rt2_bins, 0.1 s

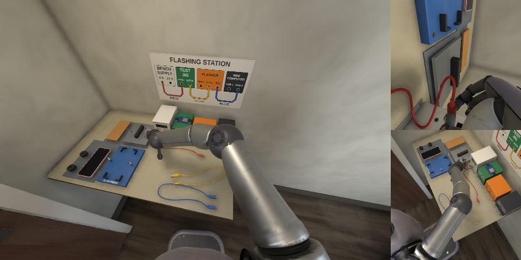R 572 242 76, 70 -14 -70, 21 98 1, 2, tips 16 27 91, 15 47 92, 5 38 52, -8 36 47. Base. Camera 130 4 621, 67 4 -75, 5 -100 0

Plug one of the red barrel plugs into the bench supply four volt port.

0 130 128 127 127 129 128 255 128 128 128 128 128 128 128 128 128 128 128 128 128 128 128
